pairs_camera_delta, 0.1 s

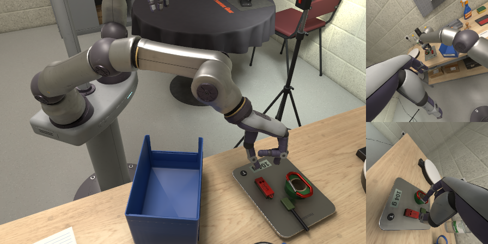R 203 97 739, 13 92 38, 99 -13 -1, 14, tips 16 26 137, 25 77 138, 5 37 98, -11 30 88. L -116 -354 898, 2 75 66, -68 -48 56, 106, tips 17 12 136, 28 -115 137, 6 -116 138, -18 -116 134. Camera 1568, -2 -75 -66

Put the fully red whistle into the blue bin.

R: position x=+0 y=+4 z=+2 thumb thumb_x=+0 thumb_y=+0 thumb_z=+0 index index_x=+1 index_y=+0 index_z=+0 middle middle_x=+0 middle_y=+0 middle_z=+0 ring ring_x=+0 ring_y=+0 ring_z=+0 | L: position x=+0 y=+0 z=+0
